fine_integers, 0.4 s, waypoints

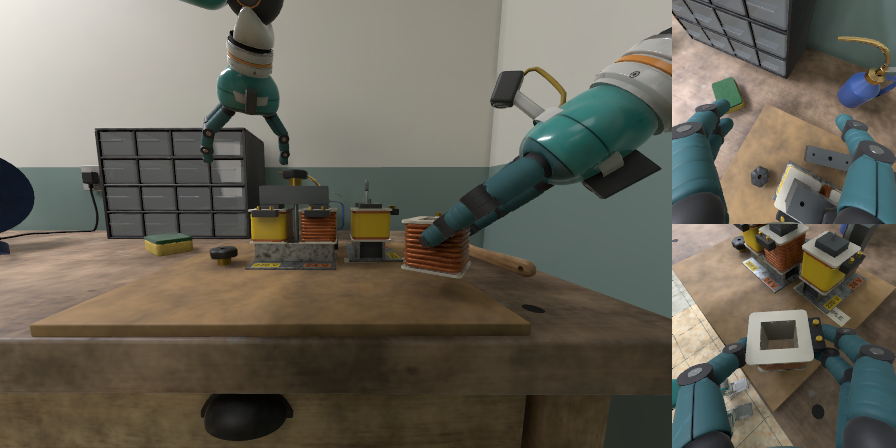R 453 17 83, 22 72 -66, 96 -29 1, 64, tips 0 -42 145, 12 45 147, -12 32 146. L 531 361 197, 48 53 -70, 73 -69 -2, 117, tips 0 68 146, 12 -66 147, -12 -66 147. Base. Camera 185 35 117, 92 38 -12, 38 -92 0
45271,1732,8333,-19918,-14865,-9161,6386,0,-4221,14512,1152,4521,14672,-1151,3230,14649,53106,36081,19704,-24235,-10323,-10015,11732,0,6806,14589,1152,-6647,14687,-1151,-6625,14657,0,0,0

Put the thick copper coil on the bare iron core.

45584,3283,13069,-20957,-13623,-9678,4930,0,-482,13433,1151,1534,14172,-1152,246,13755,53072,36073,19704,-24235,-10322,-10016,11758,0,6849,14557,1151,-6680,14678,-1152,-6658,14648,6,-20,2
